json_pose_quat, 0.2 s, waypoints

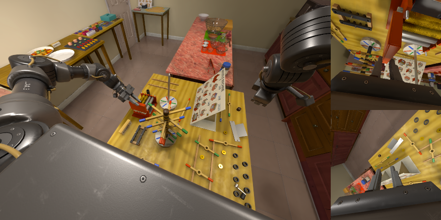R 547 -222 419, 41 -29 -86, -81 32 -49, 26. L 493 379 185, 4 -71 -71, 100 5 0, 20. Base. Head 22 54. Camera 118 28 760, 55 22 -81, 37 -93 0
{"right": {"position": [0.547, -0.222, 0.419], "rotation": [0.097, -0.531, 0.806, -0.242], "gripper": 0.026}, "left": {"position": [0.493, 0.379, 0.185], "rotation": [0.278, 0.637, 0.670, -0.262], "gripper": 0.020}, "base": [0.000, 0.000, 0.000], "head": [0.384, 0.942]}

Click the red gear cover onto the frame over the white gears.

{"right": {"rotation": [0.098, -0.531, 0.806, -0.243]}, "left": {"position": [0.492, 0.380, 0.156], "rotation": [0.274, 0.637, 0.671, -0.261], "gripper": 0.000}, "head": [0.383, 0.942]}
